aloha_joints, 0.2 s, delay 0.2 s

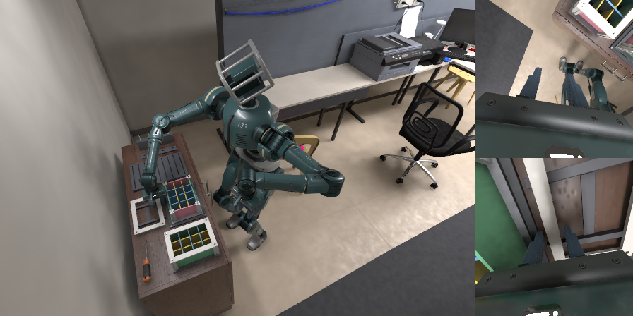R joints 84 18 -111 63 95 -66 -25, 556 -127 826, 0 0 -100, 94 -34 0, 36. L joints 138 75 -125 123 -74 94 -136, 349 330 1078, 0 0 -100, 0 -100 0, 44. Torso joints 419. Base. Camera 741 727 1975, -46 -52 -72, -75 67 -1
[2.413, 1.315, -2.177, 2.139, -1.293, 1.646, -2.369, 0.40, 1.457, 0.317, -1.944, 1.102, 1.662, -1.158, -0.442, 0.33, 0.419, 0.000, 0.000, 0.000]

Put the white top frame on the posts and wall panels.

[2.413, 1.315, -2.177, 2.139, -1.293, 1.646, -2.368, 0.40, 1.452, 0.316, -1.944, 1.099, 1.659, -1.153, -0.444, 0.00, 0.419, 0.000, 0.000, 0.000]
